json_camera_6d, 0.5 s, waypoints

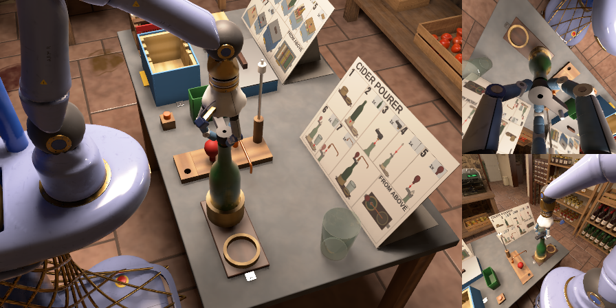R -14 -42 1107, 0 67 75, -51 -64 57, 30, tips 0 -20 146, 21 12 145, -22 12 145. Base. Camera 1107, 0 -67 -75
{"arm": {"position": [-0.014, -0.042, 1.107], "rotation": [-0.858, 0.385, -0.341, -0.514, -0.639, 0.572], "gripper": 0.030, "thumb": [0.000, -0.020, 0.146], "index": [0.021, 0.012, 0.145], "middle": [-0.022, 0.012, 0.145]}, "base": [0.000, 0.000, 0.000]}

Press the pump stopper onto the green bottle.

{"arm": {"position": [-0.013, -0.032, 1.117], "rotation": [-0.858, 0.385, -0.340, -0.514, -0.639, 0.572], "gripper": 0.016, "thumb": [0.000, 0.005, 0.132], "index": [-0.007, -0.007, 0.126], "middle": [0.007, -0.007, 0.125]}, "base": [0.000, 0.000, 0.000]}
